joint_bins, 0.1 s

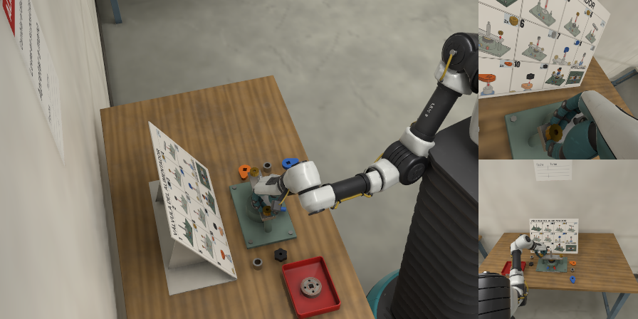R joints 25 -4 79 -37 -86 61, 532 -293 111, 0 0 -100, 45 -90 0, 22, tips 15 28 124, 24 65 126, 6 64 125, -10 40 66, -21 39 59. Torso joints 447. Base. Camera 1062 681 1562, -28 -61 -74, -88 48 -5

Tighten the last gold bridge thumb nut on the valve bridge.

131 127 122 124 123 140 11 129 137 124 127 124 126 128 124 126 128 128 127 128 128 127 128 128 128 128
